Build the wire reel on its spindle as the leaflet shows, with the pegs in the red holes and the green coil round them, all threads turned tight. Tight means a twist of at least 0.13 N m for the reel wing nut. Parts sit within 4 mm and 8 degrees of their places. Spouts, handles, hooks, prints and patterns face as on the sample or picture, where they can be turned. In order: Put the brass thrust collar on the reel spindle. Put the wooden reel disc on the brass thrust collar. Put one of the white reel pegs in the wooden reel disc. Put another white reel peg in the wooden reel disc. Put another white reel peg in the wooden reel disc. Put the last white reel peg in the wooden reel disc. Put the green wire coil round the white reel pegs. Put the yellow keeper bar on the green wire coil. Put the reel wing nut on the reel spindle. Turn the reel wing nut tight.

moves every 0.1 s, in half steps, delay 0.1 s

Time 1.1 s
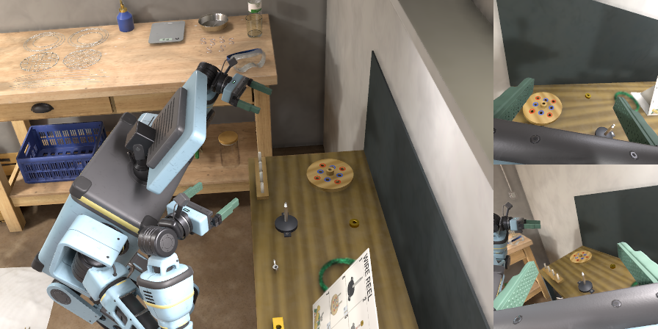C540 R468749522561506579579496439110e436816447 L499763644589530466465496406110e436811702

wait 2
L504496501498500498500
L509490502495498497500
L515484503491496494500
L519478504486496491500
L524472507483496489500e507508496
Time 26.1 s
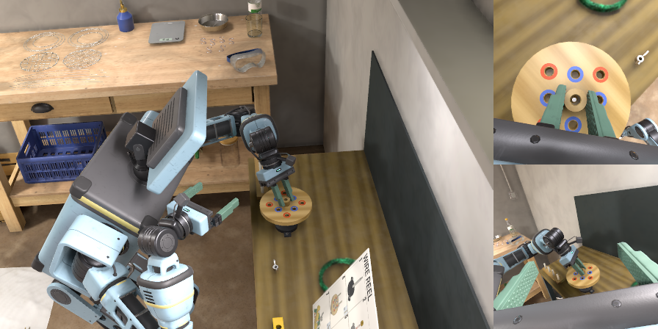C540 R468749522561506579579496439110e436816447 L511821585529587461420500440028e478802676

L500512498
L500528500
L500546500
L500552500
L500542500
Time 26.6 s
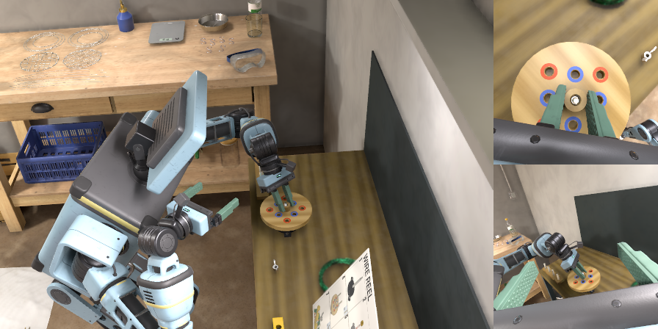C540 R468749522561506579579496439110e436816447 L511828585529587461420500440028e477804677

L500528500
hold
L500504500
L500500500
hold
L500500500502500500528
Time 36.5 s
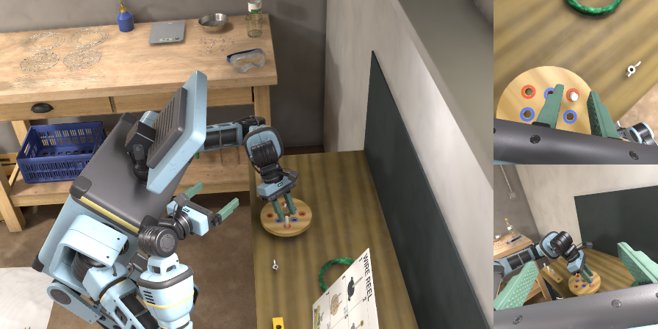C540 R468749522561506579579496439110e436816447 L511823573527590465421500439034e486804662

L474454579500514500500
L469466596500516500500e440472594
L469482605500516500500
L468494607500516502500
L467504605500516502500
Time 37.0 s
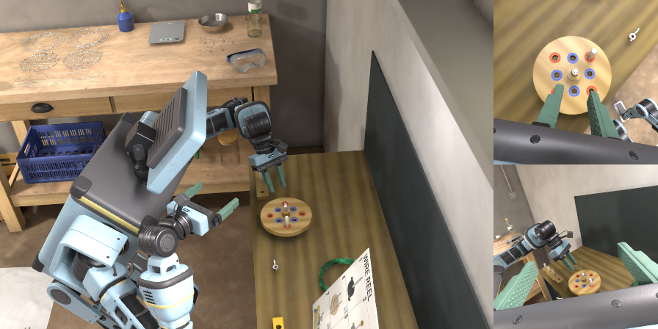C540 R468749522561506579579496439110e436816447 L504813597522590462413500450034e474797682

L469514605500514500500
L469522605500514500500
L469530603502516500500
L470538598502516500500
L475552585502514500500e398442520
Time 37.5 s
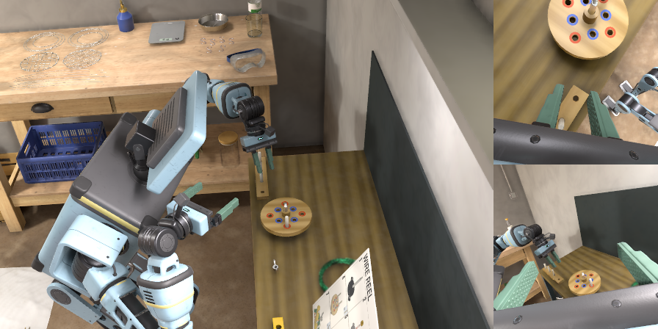C540 R468749522561506579579496439110e436816447 L495819625516590459407500463034e440784704

L482562567500512500500
L488562541500510500500
L495554517502506500500
L498544502
L500532500
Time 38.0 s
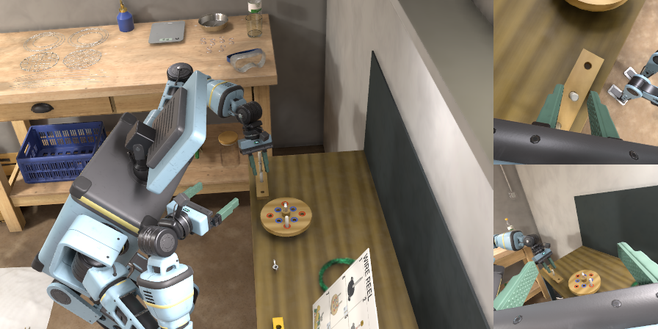C540 R468749522561506579579496439110e436816447 L491834637513590458404500471034e423774707

L500518500
hold
hold
hold
L502498500500500500473
hold
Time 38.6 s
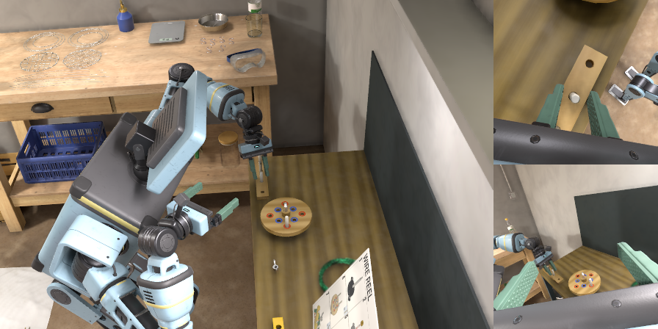C540 R468749522561506579579496439110e436816447 L491837637513590458404500471034e424774707

hold
L500500498
hold
L500500500
L500500500500500500496
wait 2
L500488500
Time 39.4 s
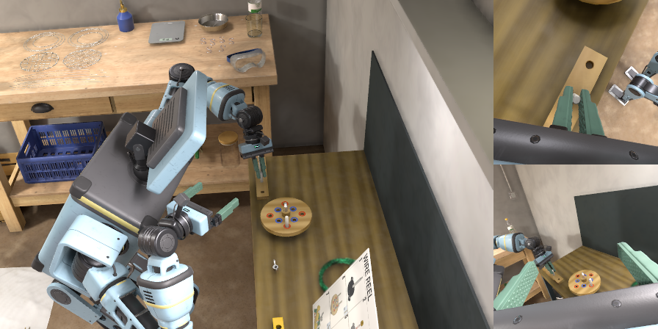C540 R468749522561506579579496439110e436816447 L491837637513590458404500471010e424775707

L500476500
L500466498500498500500
L503458495500494500500
L514448479500488500500
L528444457498484502500
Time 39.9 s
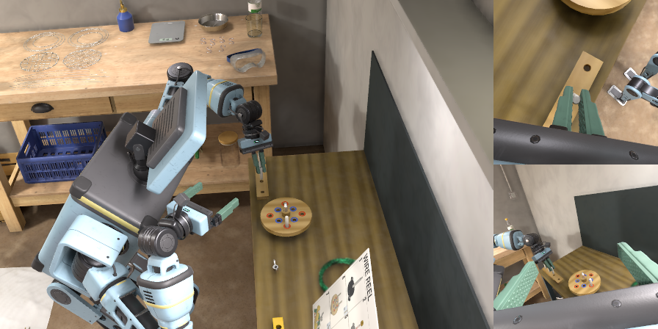C540 R468749522561506579579496439110e436816447 L492830636514590459405500469010e423774707

L540452438498480502500
L549464424500478500500
L552478417500476498500
L554486417500476500500e621568444
L554494417500478500500
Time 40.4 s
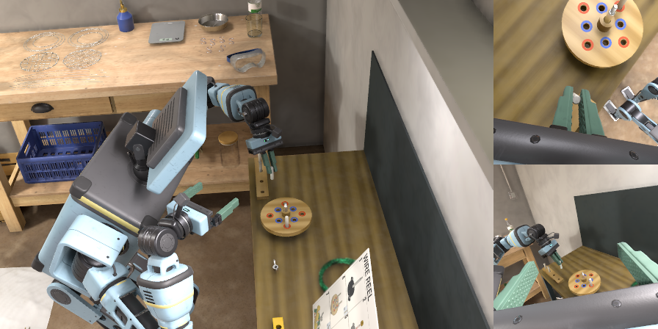C540 R468749522561506579579496439110e436816447 L503819619521590462412500452010e448789701

L554500415500478500500
L553506413498476500500
L552510417500476498500
L547514425500480498500
L540516436500482500500
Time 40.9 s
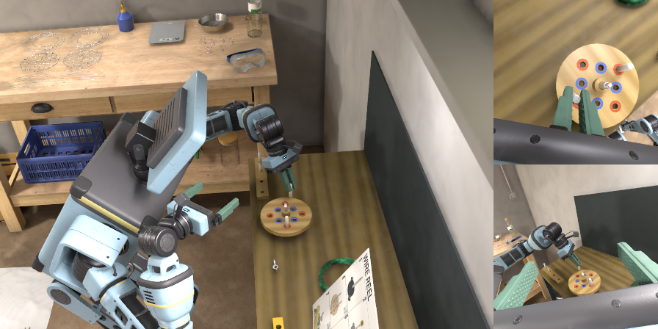C540 R468749522561507579579496439110e436815447 L517819596529590467425500434010e475801680

L529514453500486500500
L518508472500492498500
L508504488
L502502498
hold
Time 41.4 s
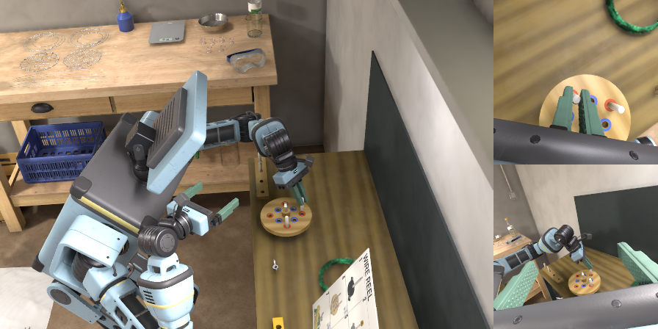C540 R468749522561506579579496439110e436816447 L524822585532590470432500426010e483804668

L500500500
L500502500
L500510500
L500518502
L500522502
L500524500
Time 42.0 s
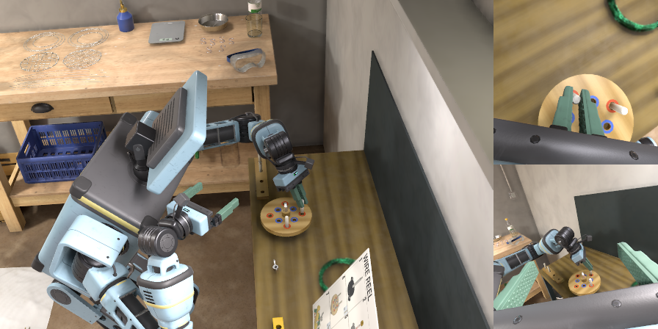C540 R468749522561506579579496439110e436816447 L524825585532590470432500426010e483805669

L500524500
L500524500
L500528502
L502528500
L502522500
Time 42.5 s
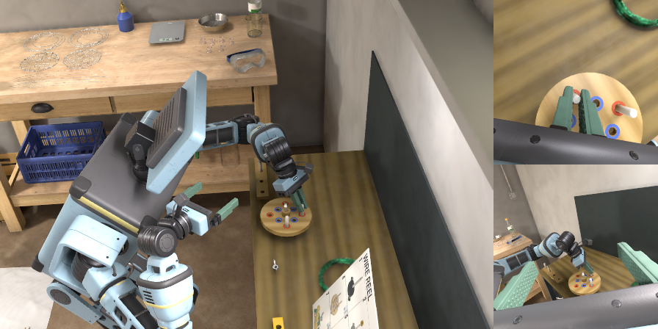C540 R467749522561506579579496439110e436816447 L524830585533589470432500426010e481807670

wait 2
L502510500
L502502500
L502494500e504490499
L502490500
L500490500
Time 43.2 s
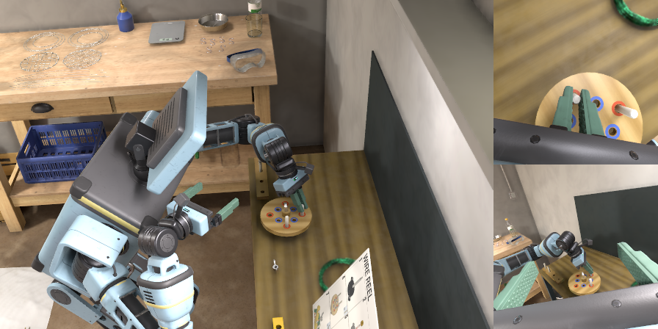C540 R468749522561506579579496439110e436816447 L524829585532590470432500426010e482806670

hold
hold
L500506500
L500514500
hold
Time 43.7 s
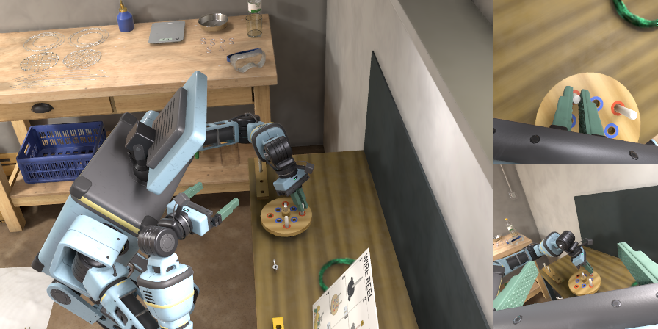C540 R468749522561506579579496439110e436816447 L524829585532590470432500426010e482806670

L500506502500500500524
L500504502
L500498500
hold
L500498500
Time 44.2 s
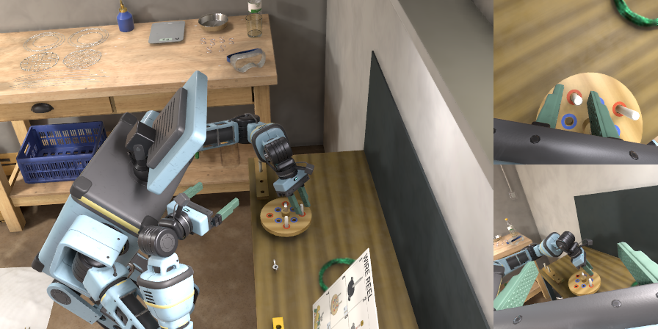C540 R468749522561506579579496439110e436816447 L524830585532590470432500426034e481806670

hold
hold
L500488500
L498474502
L491466514500502500500
L482466532500506500500
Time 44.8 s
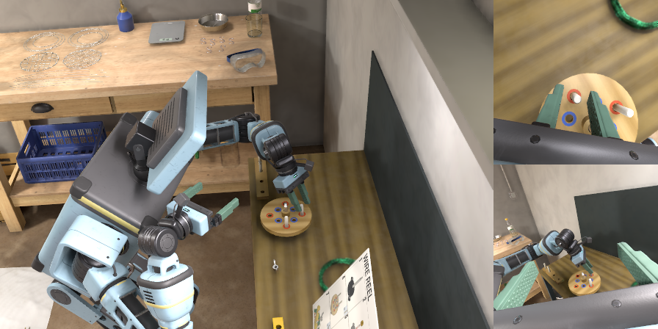C540 R468749522561506579579496439110e436816447 L524827586532590470432500426034e482805670

L470470562500510500500
L459478584500514500500
L451486596500514500500
L449492599500514502500
L451498596500516502500
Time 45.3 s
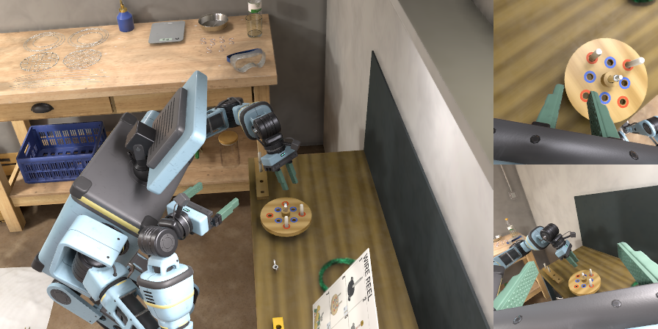C540 R468749522561506579579496439110e436816447 L514820606529590467425500434034e469799687

L451502598500516500500
L451504598500514500500
L449508599502514500500
L451516598502514500500e367416528
L453522596500514500500e382434511
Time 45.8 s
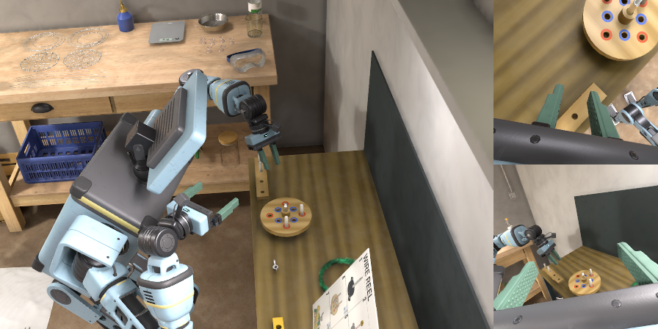C540 R468749522561506579579496439110e436816447 L500821633524590463416500446034e435780705

L458534589500514500500
L462544573502514502500
L477548544502510502500
L492548518
L499542504500502500500
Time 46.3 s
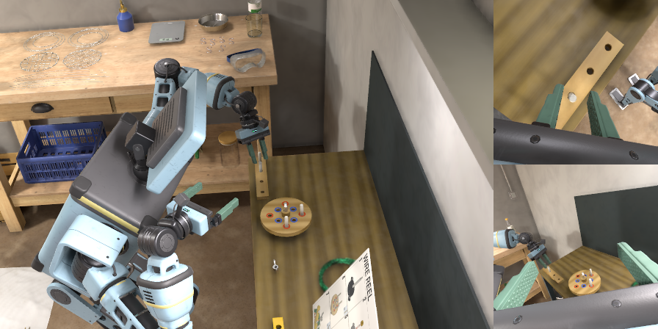C540 R468749522561506579579496439110e436816447 L491832651520590461411500455034e412769706

L500532500
L500518500
hold
hold
hold
L502500500500500500472
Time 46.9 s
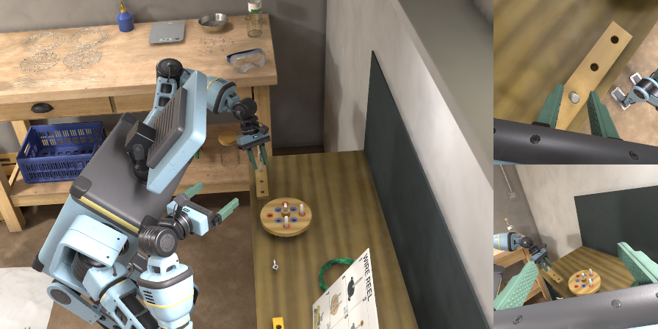C540 R468749522561506579579496439110e436816447 L491837651519590460411500455034e413769706

hold
L502500498
hold
L500500500
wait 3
L500488500
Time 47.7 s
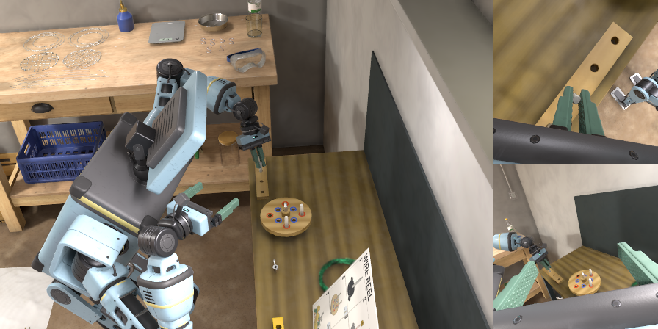C540 R468749522561506579579496439110e436816447 L491837651519590460411500455010e414769707

L500474500
L499462496500502500500
L500454490500506500500
L503448467500512500500e517518505
L506444440500518500500
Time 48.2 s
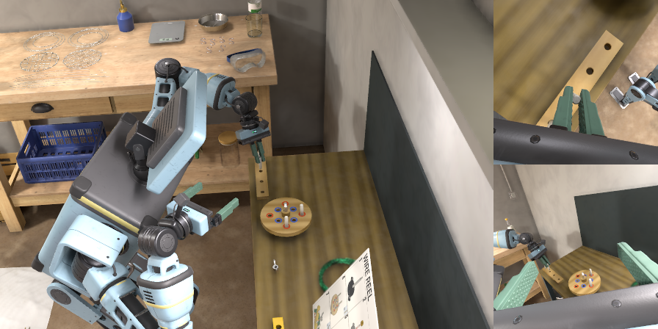C540 R468749522561506579579496439110e436816447 L491830650519590460410500457010e413768706

L507452417500520500500
L508468404500520502500
L511480396500522500500
L511488396498522500500
L511496396498520500500
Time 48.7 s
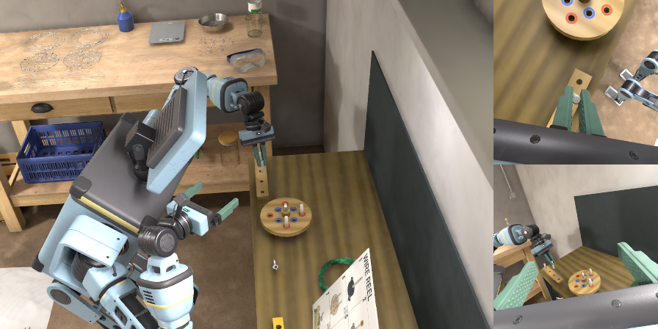C540 R468749522561506579579496439110e436816447 L493819628511590458403500475010e434780706

L510500394500520500500e624570441
L510506394500522500500
L509510396500522500500
L508514404500520500500
L506514415500518500500
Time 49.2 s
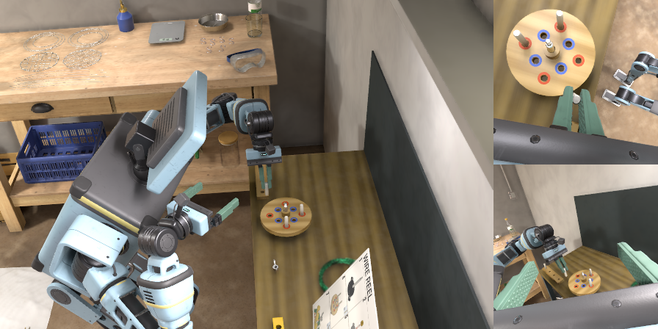C540 R468749522561506579579496439110e436816447 L496819599502590457400500495010e466798689

L505514438498512500500
L504510462498506498500
L501504484
L499502496500502500500
hold
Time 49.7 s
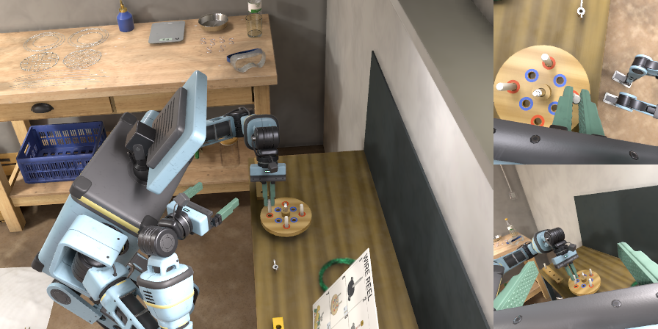C540 R468749522561506579579496439110e436816447 L497822585498590456400500505010e477804676

L500500500
L500502500
L498510502
L499520504
L499524504
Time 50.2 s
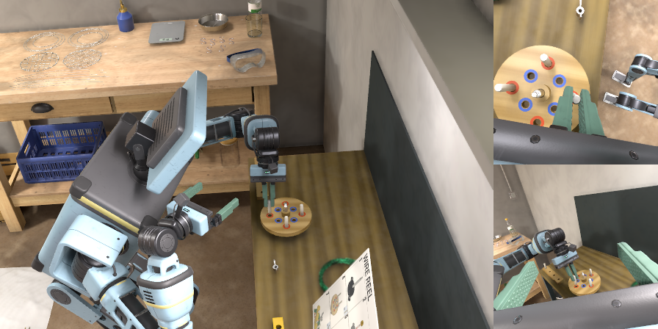C540 R468749522561506579579496439110e436816447 L497822584498590456400500506010e477804676

L500526502
L500526500
L500526500
L500528500
L500526500
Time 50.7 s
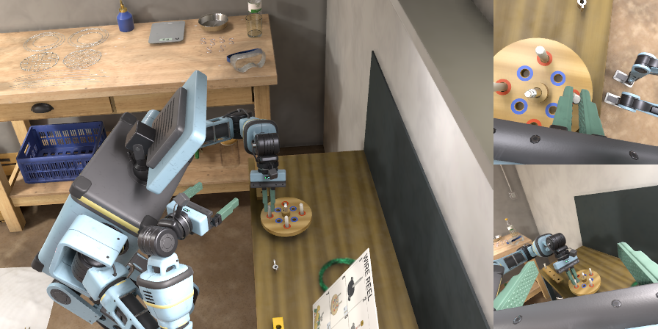C540 R468749522561506579579496439110e436816447 L497829585498590456400500505010e475807678

L500524500
hold
hold
L500512500e502496500
L500502500
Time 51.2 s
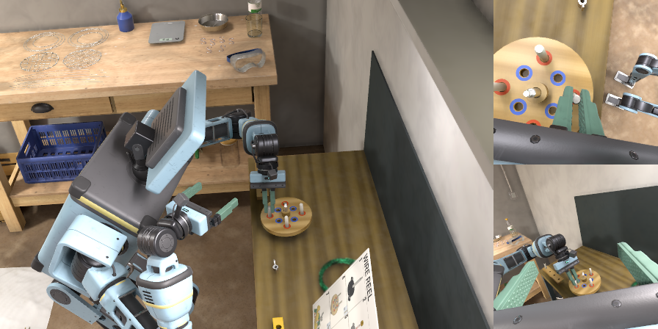C540 R467749522561506579579496439110e436816447 L497830585499589455400501505010e475807679

L500494500
L500490500
L500490500
hold
hold
